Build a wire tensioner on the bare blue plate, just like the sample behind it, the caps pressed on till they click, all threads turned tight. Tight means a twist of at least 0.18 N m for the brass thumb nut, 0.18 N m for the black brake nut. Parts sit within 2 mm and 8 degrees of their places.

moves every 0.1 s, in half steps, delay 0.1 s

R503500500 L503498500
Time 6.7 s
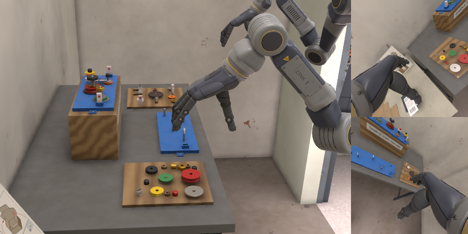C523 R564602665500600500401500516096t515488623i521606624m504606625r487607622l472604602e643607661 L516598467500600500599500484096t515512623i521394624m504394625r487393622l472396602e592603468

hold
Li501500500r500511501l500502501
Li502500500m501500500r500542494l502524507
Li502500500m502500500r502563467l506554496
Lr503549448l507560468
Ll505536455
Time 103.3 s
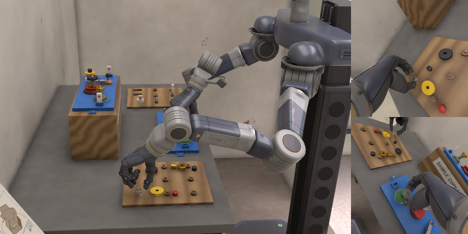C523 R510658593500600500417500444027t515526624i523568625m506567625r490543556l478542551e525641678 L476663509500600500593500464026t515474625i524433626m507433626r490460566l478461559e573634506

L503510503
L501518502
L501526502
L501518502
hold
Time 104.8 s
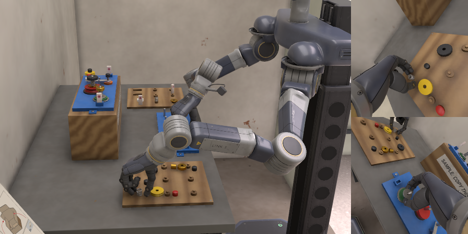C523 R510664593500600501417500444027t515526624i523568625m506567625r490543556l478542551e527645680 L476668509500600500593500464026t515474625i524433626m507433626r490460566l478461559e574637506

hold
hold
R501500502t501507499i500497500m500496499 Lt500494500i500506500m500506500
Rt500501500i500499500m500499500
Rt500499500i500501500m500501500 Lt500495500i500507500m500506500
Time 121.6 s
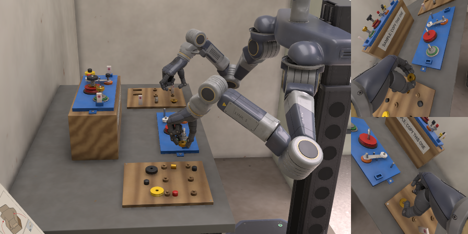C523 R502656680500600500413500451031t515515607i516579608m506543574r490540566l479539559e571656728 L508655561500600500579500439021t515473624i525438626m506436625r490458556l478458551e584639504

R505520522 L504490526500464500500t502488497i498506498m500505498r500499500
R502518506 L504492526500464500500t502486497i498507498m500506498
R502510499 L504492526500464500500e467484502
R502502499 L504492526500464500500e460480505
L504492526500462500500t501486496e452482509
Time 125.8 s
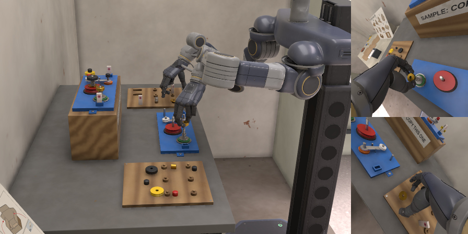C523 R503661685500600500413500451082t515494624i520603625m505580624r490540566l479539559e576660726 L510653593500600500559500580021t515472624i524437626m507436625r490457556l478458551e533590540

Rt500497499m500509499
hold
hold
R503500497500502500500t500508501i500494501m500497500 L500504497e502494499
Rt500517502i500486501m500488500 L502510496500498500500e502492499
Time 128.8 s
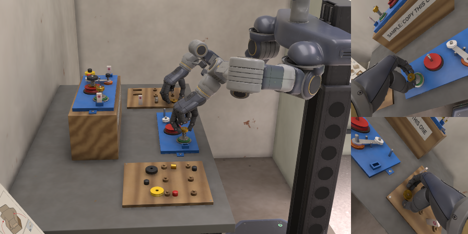C523 R503668685500600500408500460041t515519624i523575625m506575625r490540567l478539560e580665721 L510659593500600500599500514021t516472624i524437626m507436625r490457556l478458551e546587521

hold
L499500498t499493498i499504499m500502499
L496500498t501500500i500501500m500501500
L487500498t500501500i500498500m500498500
L478502495t500501500i500496500m500496500
L474502494t499500499i500495500m500495500
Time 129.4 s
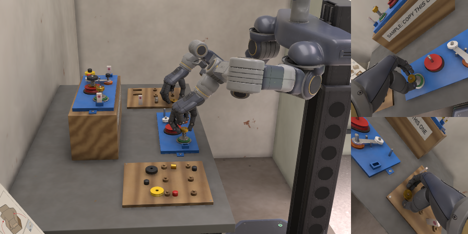C523 R503668685499600501408500460041t515519624i523575625m506575625r490540567l478539560e580665721 L508659593500600500599500514028t516479625i524436626m507436625r490457556l478458551e546587521

L475504492t499500499i500490500m500492500r500501502l500501501
L477502483t499504499i500484500m500485501r500500504l501503503
L478502471t499504499i500484500m500485500r500501504l500502504e517496483
L474500475r500503504l501502504
L468498487t498495500i500497500r500502504l501501505
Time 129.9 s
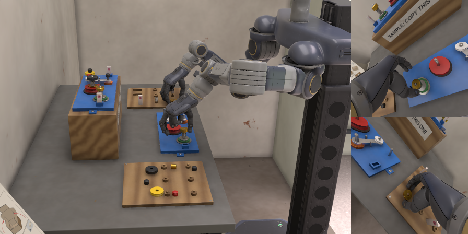C523 R503668685500600501408500460041t515519624i523575625m506575625r490540567l478539560e580665721 L503660589501600500599499514066t515498624i524417626m507418625r490458560l478460554e548588519

L467498507t501493500r500502503
L475498526t504492500r500500502l500499503
L493498535t507492500r500500502l500500501
L510498539t511495501l500500501
L527498532t513501501r500500502e484496519
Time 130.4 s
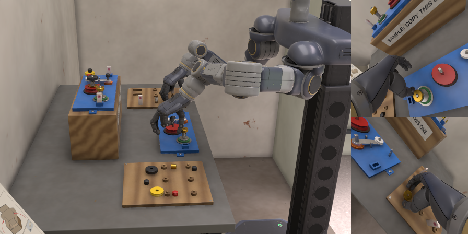C523 R502668684500600501408500460041t515519624i523575625m506575625r490540567l478539560e581665721 L497659591500600500599500514053t508484623i524416626m507416625r490460565l479461559e545589521

L538502517t511508501e493496511
L539502496t506514501e508496494
L532502478t500515501e517498483
L514502467t496513500e523498475
L496500464t495509500
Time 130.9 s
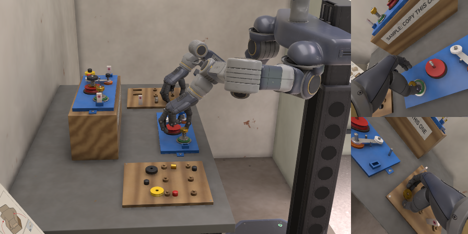C523 R503668685499600500408500460041t515519624i523575625m506575625r490540567l478539560e581665721 L504659593500600500599500514062t525492624i524416626m507416625r490460566l479461559e545588522

L480500473t494503500
L468500487t492497501
L465498506t491492500
R500500500 L470498520t494487500
L486498533t503486501
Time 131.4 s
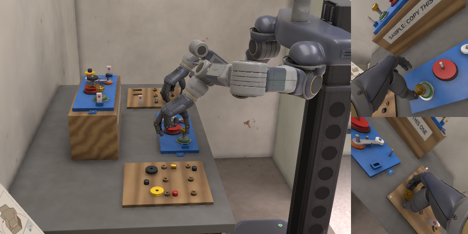C523 R503668684499600501408500460041t515519624i523575625m506575625r490540567l478539560e580665721 L499660588501600499599500514071t507502623i524416626m507416625r490460566l479461559e548589519

L505498540t509489501e475496529
L526498533t513493502
L538500520t514501502
L539502503t514511502
L535504486t511520502
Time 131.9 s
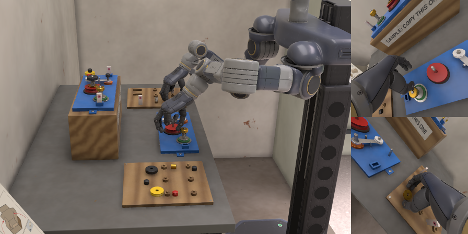C523 R502668685500600501408500460041t515519624i523575625m506575625r490540567l478539560e581665721 L500659594499600500599501514040t514471622i524416626m507416625r490460566l479461559e544588523

L521504472t506527502
L507506465t497531502
L490506469t493529500e514498488
R502498496500500500500 L479506478t487522499
L472502495t485507500
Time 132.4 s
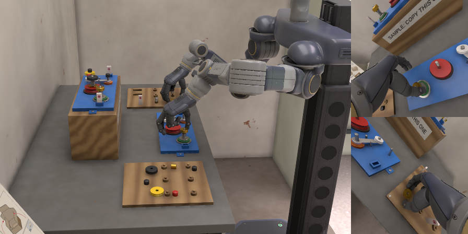C523 R503668685499600500408500460041t515519624i523575625m506575625r490540567l478539560e581665721 L501659590500600500599500515075t534505622i524416626m507416625r490460566l479461559e548588519

L475500514t482496501
L487498522t483489502
L501500523t483485502
L516500513t485483501
L527500504t485483500e500494503
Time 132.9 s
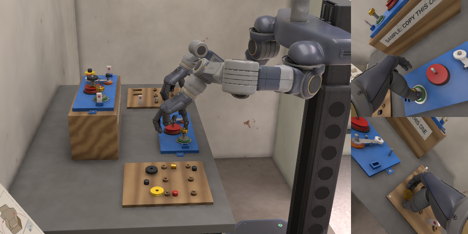C523 R503668685500600500408500460041t515519624i523575625m506575625r490540567l478539560e581665721 L499660594500600500599500515075t520506623i524416626m507416625r490460566l479461559e543589523

L528500487t487486499e511494491
L525500474t488489499e522492476
L509500464t489491499
L490500461t492490499
L475500474t498490500
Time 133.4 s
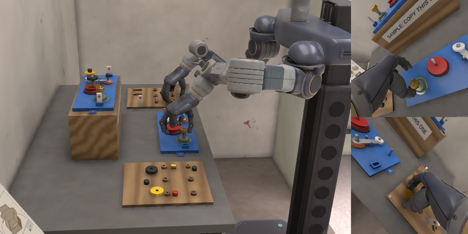C523 R503668685499600500408500460041t515519624i523575625m506575625r490540567l478539560e581665721 L504660590500600500599500515061t505492623i524416626m507416625r490460566l479461559e546588520

L472500492t504497501
L475498511t508503501
L483498523t508505501
L496498529t507505501
L513500534t508506501e478498524
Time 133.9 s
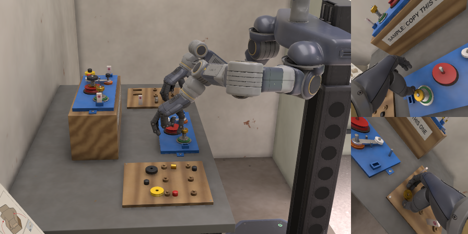C523 R503668685500600500408500460041t515519624i523575625m506575625r490540567l478539560e581665721 L497660590500600499599500514055t508486624i524416626m507416625r490460566l479461559e546589520

L529500528t510508501e486494517
L539502514t509513500e495498507
L540502495t505517500e508498494
L532502476t498516500
L511500467t496509500
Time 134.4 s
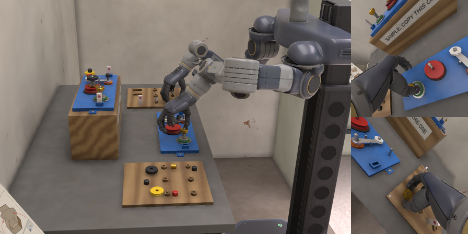C523 R503668685500600500408500460041t515519624i523575625m506575625r490540567l478539560e581666721 L502660595500600500599500514059t522490624i524416626m507416625r490460566l479461559e544588523

L493500467t495503500
L479500478t495499500
L472500492t496495500
L470498507t497491500
L474498522t502489500e478500521
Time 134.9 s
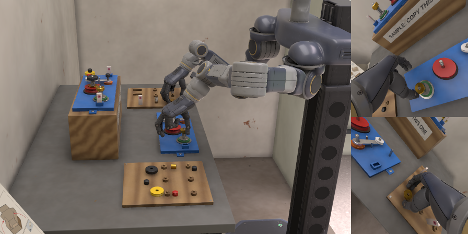C523 R503668685499600500408500460041t515519624i523575625m506575625r490540567l478539560e581665721 L500660588500600500599500514070t510501624i524416626m507416625r490460566l479461559e548589518

L487498522t507489501
L497498515t511491501
Lt512496501
Lt512499501
Lt509502501
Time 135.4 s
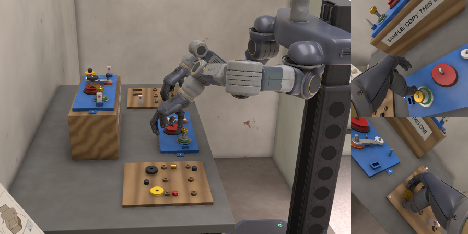C523 R503668685500600500408500460041t515519624i523575625m506575625r490540567l478539560e581665721 L496660590500600500599500514055t512486624i524416626m507416625r490460566l479461559e546589521

L506500508t505504500
L511500517t503505500
L519500526t501507500
L529502522t500509500
L536502509t498510500
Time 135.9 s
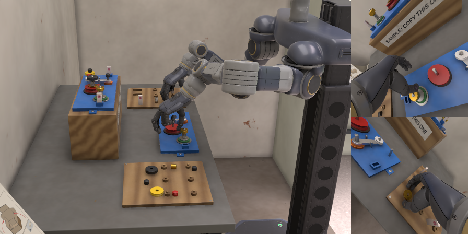C523 R503668685500600500408500460041t515519624i523575625m506575625r490540567l478539560e581665721 L498660594500600500599500514053t521484624i524416626m507416625r490460566l479461559e544589523

L535500489t496511500e512494490
L522500473t494507500e522492479
L506500466t493503500e525496476
L490498469t494499500e522498476
L476498481t495496500e511502485
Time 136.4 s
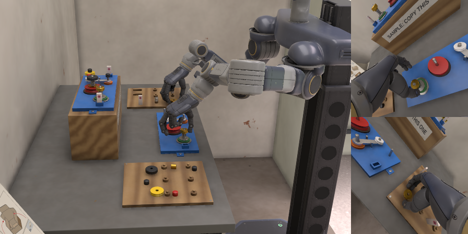C523 R503668685500600500408500460041t515519624i523575625m506575625r490540567l478539560e581666721 L504660590500600500599500514068t516499624i524416626m507416625r490460566l479461559e547588520

L469500495t498493501e497504500
L471500512t501491501e485502513
L481498527t504490501
L496498535t508490501
L513500537t512495501
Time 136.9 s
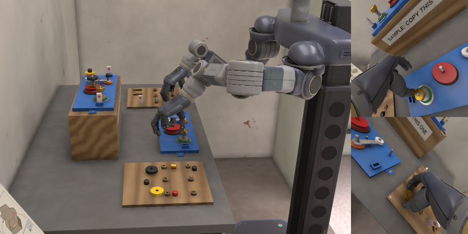C523 R503668684500600500408500460041t515519624i523575625m506575625r490540567l478539560e581665721 L497660590500600499599500514059t505489624i524416626m507416625r490460566l479461559e546588520

L530500529t514501501
L540502513t512507501
L539502493t507513501
L529502475t501516501e519494482
L510502465t496515500e525494476
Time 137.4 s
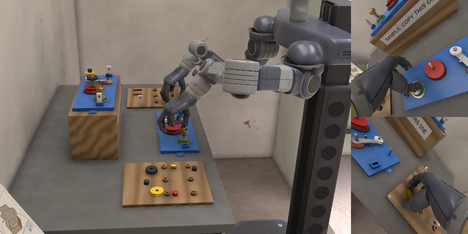C523 R503668685500600500408500460041t515519624i523575625m506575625r490540567l478539560e581666721 L502660594500600500599500514050t525481624i524416626m507416625r490460566l479461559e544589522

L491502465t494511500e522498479
L476500475t492503500e512502487
L468500490t492496500e499502498
L467500504t490489501
L469498513t489483501
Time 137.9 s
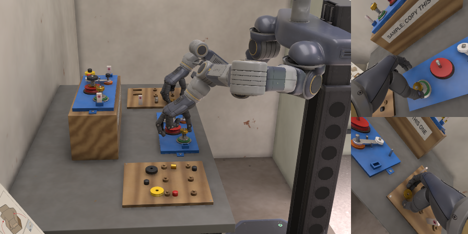C523 R503668685499600500408500460041t515519624i523575625m506575625r490540567l478539560e581665721 L501660590501600501599499514078t524509623i524416626m507416625r490460566l479461559e548588519

L478498521t489477500
L490498522t491472500
L503498513t493471499
L519500497t491475497
L529500481t491483497e514492488
